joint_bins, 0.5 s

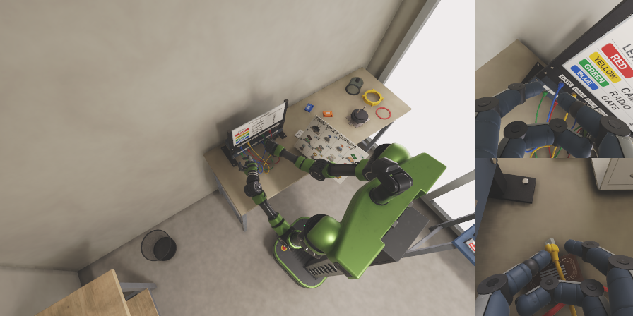R joints -10 30 53 143 56 10, 672 -248 887, -12 -53 -84, -99 2 13, 0, tips 0 -12 145, 12 21 146, -12 -22 98. L joints -3 5 115 -123 52 -87, 660 95 1151, 81 -21 -55, 14 -83 53, 0, tips 0 13 146, 12 -21 146, -12 22 97. Torso joints 728. Base. Camera 146 537 2552, 35 -27 -89, -68 -73 -5

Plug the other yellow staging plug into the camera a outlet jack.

130 131 119 123 120 130 0 128 128 128 128 128 128 128 128 128 128 128 128 128 128 128 0 128 128 128 128 128 128 128 128 128 128 128 128 128
